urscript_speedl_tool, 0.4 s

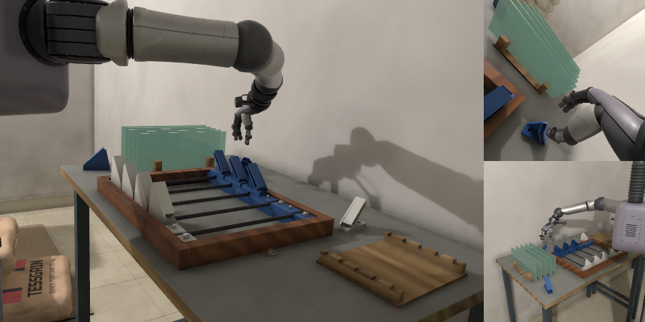R 16 191 1152, 2 100 9, -48 -7 87, 38, tips 13 14 104, 20 65 105, 5 65 105, -8 34 55. Base. Camera 1113, 2 22 98, 100 -7 0

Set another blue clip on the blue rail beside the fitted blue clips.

speedl(in_tool([-0.031, -0.007, 0.041, 0.05, -0.11, -0.43]), a=5)
rq_move(133)
set_thumb([0.000, 0.000, 0.000])
set_index([0.000, 0.000, 0.000])
set_middle([0.000, 0.000, 0.000])
set_ring([0.000, 0.000, 0.000])
set_base([0.000, 0.000, 0.000])
